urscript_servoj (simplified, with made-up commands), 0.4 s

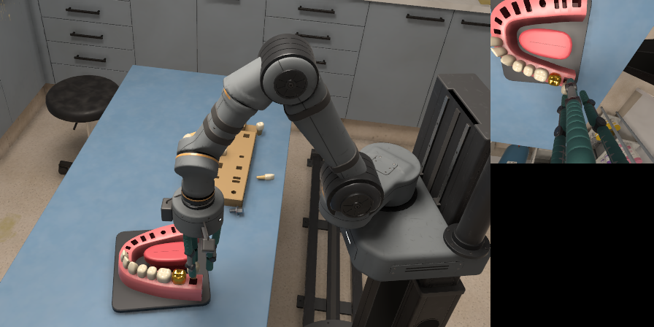R joints -41 45 24 127 -9 34 26, 469 79 962, 0 -1 -100, -62 -78 1, 31. Torso joints 819. Base. Camera 505 818 1869, -13 -76 -64, -99 12 5
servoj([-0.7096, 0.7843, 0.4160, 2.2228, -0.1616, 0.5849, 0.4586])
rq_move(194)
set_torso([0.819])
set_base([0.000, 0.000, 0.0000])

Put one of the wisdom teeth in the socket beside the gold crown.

servoj([-0.7097, 0.7883, 0.4268, 2.2293, -0.1431, 0.5587, 0.4548])
rq_move(199)
